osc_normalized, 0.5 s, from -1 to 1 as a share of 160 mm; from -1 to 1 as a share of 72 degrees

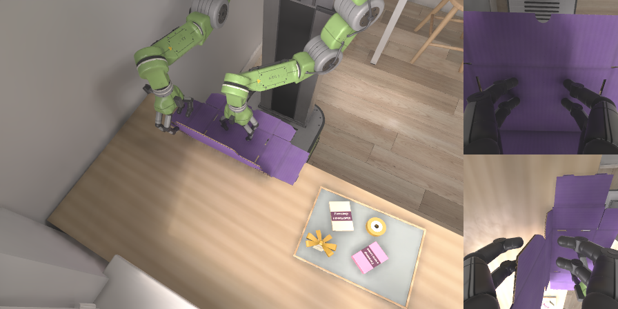R 509 -145 145, 6 14 -99, -100 0 -6, 48, tips 18 -32 130, 18 32 131, -18 31 130, -18 -30 130. L 375 2 18, 0 0 -100, 0 100 0, 72, tips 18 43 146, 18 -44 147, -18 -44 147, -18 44 147. Base. Camera 878 337 1055, -35 -27 -90, -50 86 -6

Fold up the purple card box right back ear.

[0.445, -0.297, -0.355, -0.003, 0.063, -0.003, 0.24, 0.000, 0.000, 0.000, 0.000, 0.000, 0.000, 0.000, 0.000, 0.000, 0.000, -0.010, 0.000, 0.001, -0.005, 0.000, -0.002, -0.002, 0.000, -0.11, 0.000, 0.000, 0.000, 0.000, 0.000, 0.000, 0.000, 0.000, 0.000, 0.000, 0.000, 0.000, 0.000, 0.000, 0.000]
